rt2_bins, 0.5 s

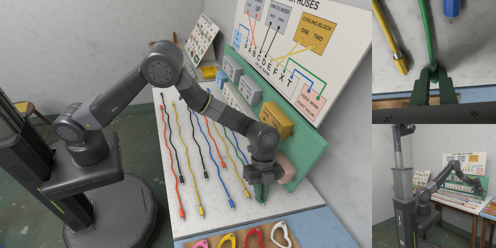R 620 -428 816, -6 -43 -90, 99 -14 0, 12. Base. Camera 278 -635 1439, 24 70 -68, 94 -33 0

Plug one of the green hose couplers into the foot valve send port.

0 135 127 166 140 127 172 255 128 128 128
